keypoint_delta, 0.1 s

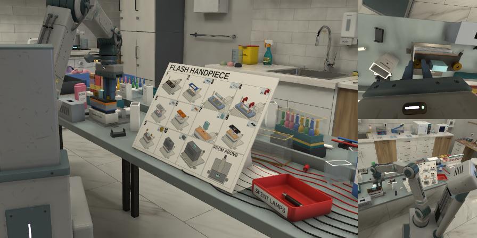R -259 268 1360, -1 100 0, -77 0 64, 21. Base. Camera 384, 1 25 97, 100 -2 0

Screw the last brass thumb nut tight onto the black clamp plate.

R500500500494500505506500495 B500500500
